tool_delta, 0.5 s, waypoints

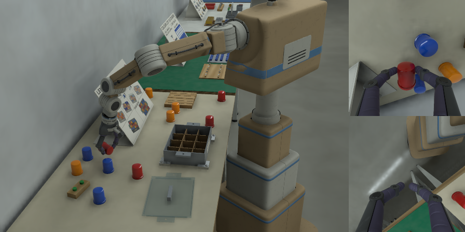R 456 837 1995, -1 100 0, -86 -1 -50, 8, tips 0 -13 146, 0 12 146. L -309 867 1392, -17 98 13, -64 0 -77, 36, tips 0 25 146, 0 -27 147. Base. Camera 933, -2 46 89, 100 4 0

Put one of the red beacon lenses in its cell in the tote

R500500500500500500501i500500500 L497500484500500500485t500496499i500506499 B500500500
